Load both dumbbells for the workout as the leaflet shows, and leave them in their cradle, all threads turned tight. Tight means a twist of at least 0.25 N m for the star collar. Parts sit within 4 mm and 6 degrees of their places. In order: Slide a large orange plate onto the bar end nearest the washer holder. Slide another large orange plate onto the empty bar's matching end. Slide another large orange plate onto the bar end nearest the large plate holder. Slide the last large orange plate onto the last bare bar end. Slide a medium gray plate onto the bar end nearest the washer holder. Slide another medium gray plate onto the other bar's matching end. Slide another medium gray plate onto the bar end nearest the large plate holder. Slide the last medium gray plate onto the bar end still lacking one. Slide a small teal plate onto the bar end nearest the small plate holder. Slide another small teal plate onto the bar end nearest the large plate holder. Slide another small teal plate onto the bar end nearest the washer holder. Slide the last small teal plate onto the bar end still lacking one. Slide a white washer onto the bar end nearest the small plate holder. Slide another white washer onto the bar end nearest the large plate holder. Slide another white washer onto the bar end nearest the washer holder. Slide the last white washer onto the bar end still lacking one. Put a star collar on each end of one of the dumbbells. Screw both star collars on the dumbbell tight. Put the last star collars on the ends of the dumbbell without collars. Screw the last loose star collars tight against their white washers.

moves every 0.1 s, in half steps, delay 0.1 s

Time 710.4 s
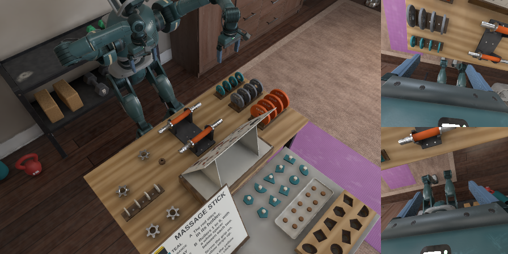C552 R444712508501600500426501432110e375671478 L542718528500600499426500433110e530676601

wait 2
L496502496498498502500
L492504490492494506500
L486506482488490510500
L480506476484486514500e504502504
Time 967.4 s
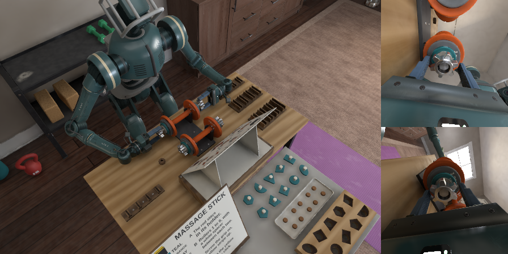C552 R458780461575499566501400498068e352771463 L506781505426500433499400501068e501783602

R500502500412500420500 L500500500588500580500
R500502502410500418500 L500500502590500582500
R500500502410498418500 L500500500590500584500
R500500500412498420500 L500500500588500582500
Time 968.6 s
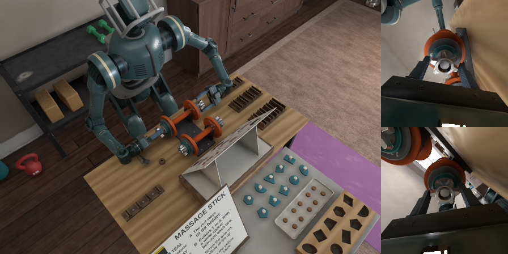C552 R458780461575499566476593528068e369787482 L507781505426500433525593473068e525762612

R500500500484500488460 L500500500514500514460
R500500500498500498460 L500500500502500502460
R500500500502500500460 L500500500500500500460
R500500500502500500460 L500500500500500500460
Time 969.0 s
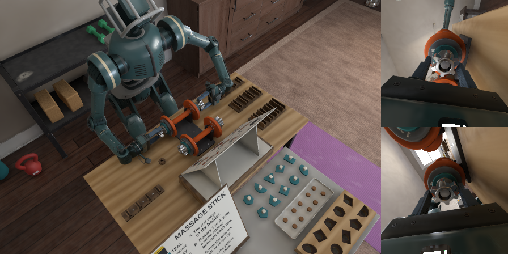C552 R458780461575499566487598516055e369787483 L507781505426500433513598485055e526761612

R500500500500500500490 L500500498498500500490
R500500500500500500490 L500500498498500498490
R500500500510500512490 L500500498488500490490
R502500500544500542500e492496494 L500500498456500460500
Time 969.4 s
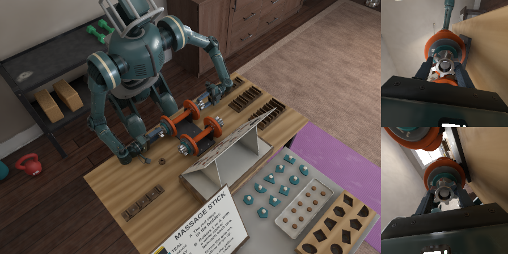C552 R458780461575499566486598517052e369787482 L507781505426500433515598484054e525762611

R502500500574500568500 L500500498426500432500
R502500500586502580500 L500500498412500420500
R502500500588502582500 L500500498408500416500
R502500500588502582500 L500500496408500418500
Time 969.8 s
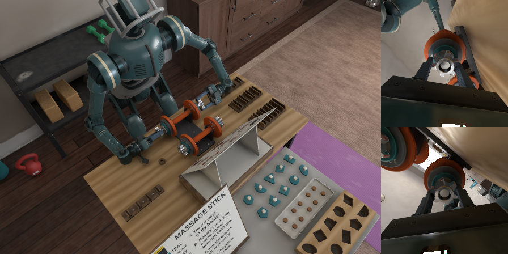C552 R458780461575499566446558561052e364784478 L506780505425500433554559440054e519768611

R502500500588502582500 L500500496410498418500
R502500500588502582500 L500500496410498418500
R502500500588502582500 L502500496410500418500
R502500500588502582500e478478474 L502500494410500418500
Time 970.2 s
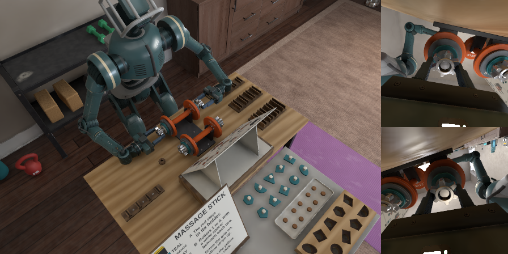C552 R458780461575499566436473572052e359780472 L506781505425500433564473428054e511775608

R502500500588502582500 L502500494410498418500
R502500500588500582500 L502498494410498418500
R502500500586500582500 L502498494410500418500
R500498500588500582500 L500498496410500418490
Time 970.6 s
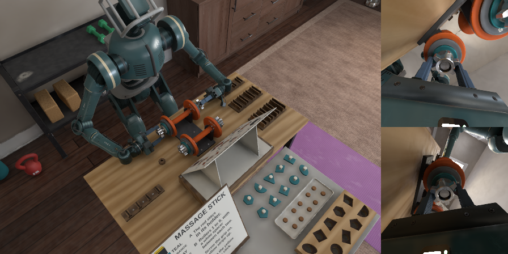C552 R458780461575498566467413536052e355776468 L506781505426500433533413463053e505780605

R500498500576500574500 L500498496420500428490
R500500500542500544500 L502498496454500456490
R500500500512500516500 L502498496484498484500
hold
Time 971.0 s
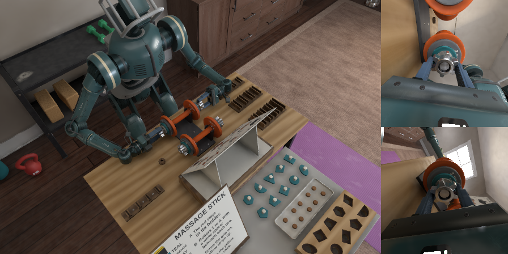C552 R458780461575498566512402484052e352771462 L506781505425500433488402514052e500783601

hold
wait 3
R500500500498500502516 L502498496500498500516
hold
hold
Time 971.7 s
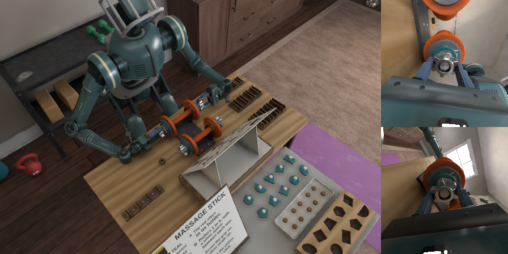C552 R458780461575498566513402483052e352770462 L506781505425500433487402515053e500784600

L500500500
hold
hold
hold
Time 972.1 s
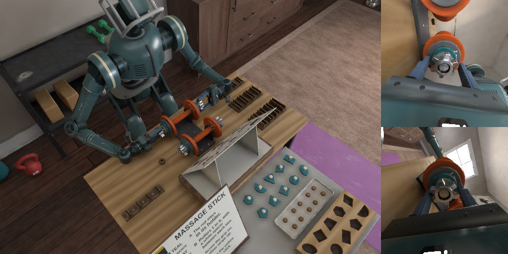C552 R459780461575499566513402484068e352770461 L506781505426500433486402515068e500784600

R500500500
R500500500488500490500 L500500500510500510500
R500500500456498460500 L500500500544500540500
R500500500426498432500e518532534 L500500500574500568500
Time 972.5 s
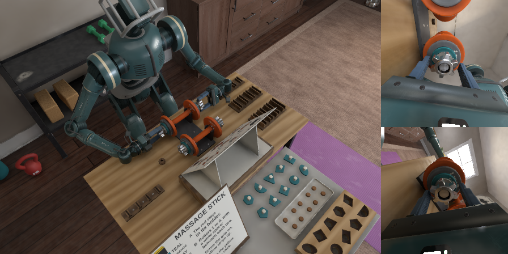C552 R458780461575500566507401491068e352771463 L506781505426500433493401508068e501783601

R500500500412500420500 L500498500586500580500
R500500500410500418500 L500500502588500582500
R500500500412498420500 L500500502588500582500e538472524
R500500500412498420500 L500500500588500580500
